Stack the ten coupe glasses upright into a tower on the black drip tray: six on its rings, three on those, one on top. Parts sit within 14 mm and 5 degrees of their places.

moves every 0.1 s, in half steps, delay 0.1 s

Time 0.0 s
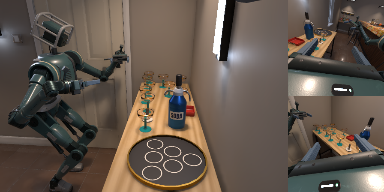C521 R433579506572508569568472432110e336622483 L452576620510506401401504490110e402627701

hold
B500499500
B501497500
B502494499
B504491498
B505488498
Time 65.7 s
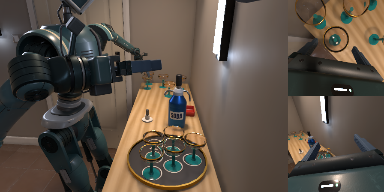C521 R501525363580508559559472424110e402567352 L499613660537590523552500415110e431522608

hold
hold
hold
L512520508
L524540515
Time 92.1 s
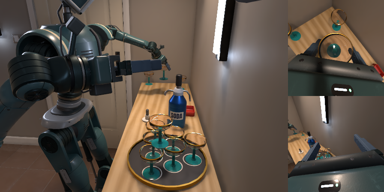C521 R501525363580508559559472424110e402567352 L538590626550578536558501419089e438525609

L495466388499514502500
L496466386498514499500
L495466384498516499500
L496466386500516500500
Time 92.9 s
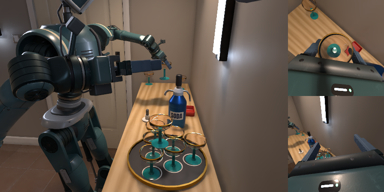C521 R501525363580508559559472424110e402567352 L535577581556579526541501409089e443526608

L494466386498516499500
L494468386498516499500
L494468386500516500500
L494470386500514500500
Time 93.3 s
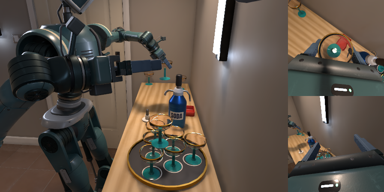C521 R501525363580508559559472424110e402567352 L534569554559579518529500404089e462531605

L496470386500514500500e607510451
L497472385500516500500
L497476385500516500500
L499482384498514499500
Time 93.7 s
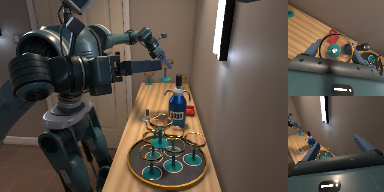C521 R501525363580508559559472424110e402567352 L533563529561579512518501402089e484533592

L502488383498514499500
L504492382500516500500
L507500381499516502500e571488405
L511504382500514500500e560474404
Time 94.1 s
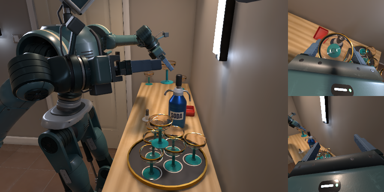C521 R501525363580508559559472424110e402567352 L533561504561579505507501400089e502532572

L513508383498514499500e549480406
L513512383498516499500
L514518384498516499500
L515522386500514500500
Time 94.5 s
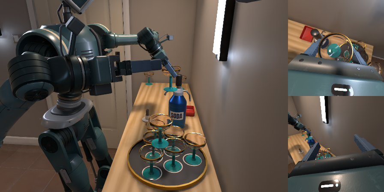C521 R501525363580508559559472424110e402567352 L536562483561579499498501400089e510530557

L517524387500514500500
L517526387500514500500
L516532389498512499500
L518536390498512499500
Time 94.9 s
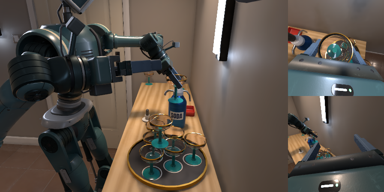C521 R501525363580508559559472424110e402567352 L539567459561579494488501401089e514532536

L518546396498512499500
L515558406499512502500
L511564431500510500500
L506562461500508500500
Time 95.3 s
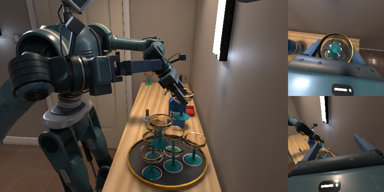C521 R501525363580508559559472424110e402567352 L543579434560579488480501402089e512538514

L504548486498506499500
L503528499
L499514502
hold
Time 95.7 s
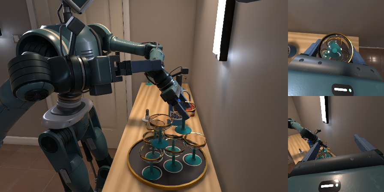C521 R501525363580508559559472424110e402567352 L544587431560579486477500403089e511542513

hold
hold
L498514499
L493528497
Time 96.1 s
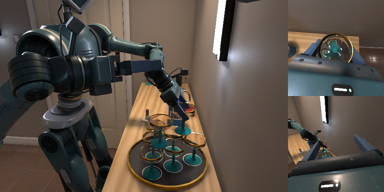C521 R501525363580508559559472424110e402567352 L544589431560579486477500403089e511543513

L491536496
L494532499
L497522501
L500512500500500500514
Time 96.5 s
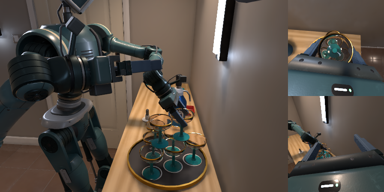C521 R501525363580508559559472424110e402567352 L542595431560579486477500403089e510546513

hold
hold
hold
L497496501
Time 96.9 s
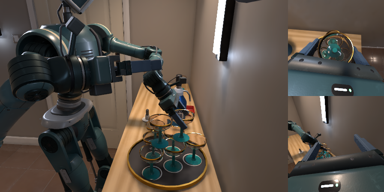C521 R501525363580508559559472424110e402567352 L542596431560579486477500403103e510546513

L490482502
L480464506
L469442517499498502500
L462428531499494502507e512462523
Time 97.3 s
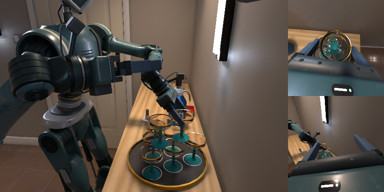C521 R501525363580508559559472424110e402567352 L539591432560579486477500403103e511545514

L464434561499488502500
L469452589499484502500
L478470608499482502500
L486482616498480504500
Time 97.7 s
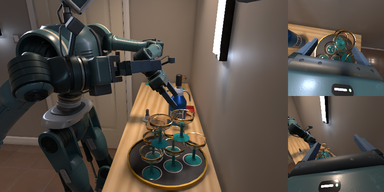C521 R501525363580508559559472424110e402567352 L531578449560579491487499401110e514538527

L489490618498478504500e500484594
L489494618500478504500e495466594
L491494619500478504500
L493496619500476504500
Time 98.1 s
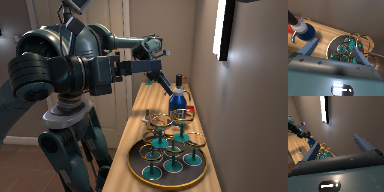C521 R501525363580508559559472424110e402567352 L529576473559581499502497400110e512534547

L495498620500476504500
L493500619498476504500
L495502620498478504500
L496504618498478504500e441494603
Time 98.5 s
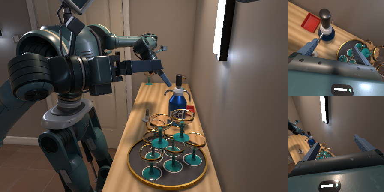C521 R501525363580508559559472424110e402567352 L528575498556582507518496402110e504535569

L498508617500478504500e434492595
L501512616501478503500e425492594
L509518613499480502500
L517526608498480504500
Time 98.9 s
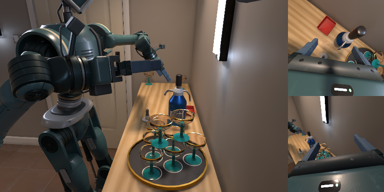C521 R501525363580508559559472424110e402567352 L528578523553584515533496406110e488533589

L527544593500482504500
L533558574501484503500
L531558549500488500500
L524546530500494500500
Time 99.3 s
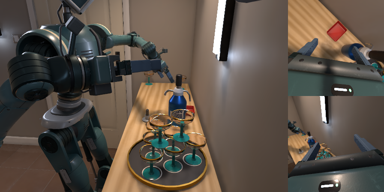C521 R501525363580508559559472424110e402567352 L534588539549585521544496410110e478535597

L515528515
L508514506
hold
hold
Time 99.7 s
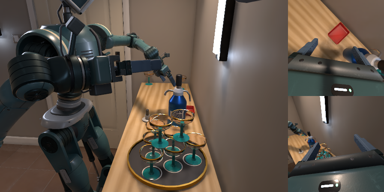C521 R501525363580508559559472424110e402567352 L536592541549585521545496411110e477536597

L500500500
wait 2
B499504500
B498510500
B498518500
B498524500
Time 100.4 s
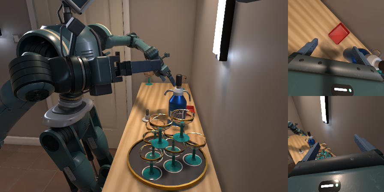C521 R501525365580508559559472424110e402567356 L536592544549585521545496411110e478537601

B498530500
B497533500
L500500500 B497534500
B496533499
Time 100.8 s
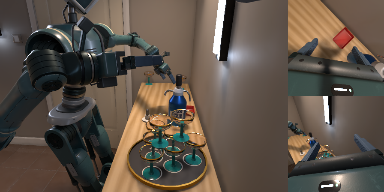C521 R502525378580508559559472424110e404567369 L538593557549585521545496411110e479537614

B497531499
B497528500
B498523500
B499516500
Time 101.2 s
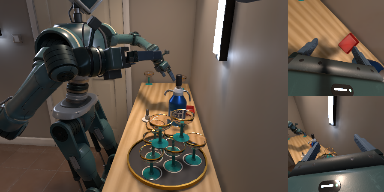C521 R503525392580508559559472424110e405567381 L539593570549585521545496411110e480537626

B499508500
hold
hold
hold
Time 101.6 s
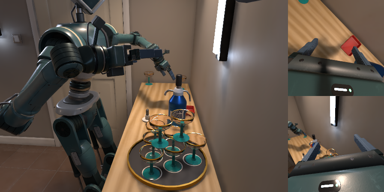C521 R503525394580508559559472424110e405567383 L539592573549585521545496411110e480537628

hold
hold
hold
hold
